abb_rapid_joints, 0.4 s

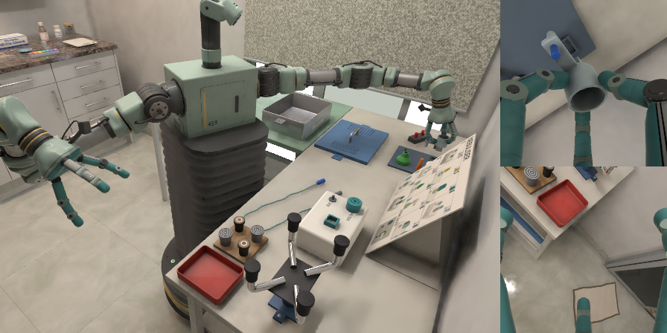R joints -5 69 54 114 -109 115 -151, 366 -442 256, 59 52 -62, 69 -73 5, 142, tips 0 -82 147, 71 41 147, -71 41 147. L joints 97 70 -93 42 -126 88 58, 479 778 116, 23 30 -93, -38 90 19, 35, tips 0 25 145, 21 -12 145, -23 -15 146. Torso joints 334. Base. Camera 977 -471 705, -68 46 -57, 54 84 4
T_ROB_R: MoveAbsJ [-5.4,68.5,54.2,113.8,-108.6,115.2,-150.7], vmax, fine, tool0;
T_ROB_R: g_MoveTo 142.1;
T_ROB_R: Set_thumb [0.0,-81.8,146.7];
T_ROB_R: Set_index [70.7,40.8,146.7];
T_ROB_R: Set_middle [-70.7,40.8,146.7];
T_ROB_L: MoveAbsJ [97.5,70.2,-93.3,42.1,-126.0,88.2,58.0], vmax, fine, tool0;
T_ROB_L: g_MoveTo 35.2;
T_ROB_L: Set_thumb [0.0,25.1,145.5];
T_ROB_L: Set_index [21.2,-12.1,145.2];
T_ROB_L: Set_middle [-22.9,-14.6,145.6];
Set_torso [334.1];
Set_base [0.0,0.0,0.0];

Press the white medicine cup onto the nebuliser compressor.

T_ROB_L: MoveAbsJ [106.1,79.2,-95.1,73.1,-137.7,103.4,72.0], vmax, fine, tool0;
T_ROB_L: g_MoveTo 20.2;
T_ROB_L: Set_thumb [0.0,0.6,133.5];
T_ROB_L: Set_index [-8.3,2.9,126.7];
T_ROB_L: Set_middle [6.6,5.4,126.1];
Set_base [0.0,0.1,0.0];
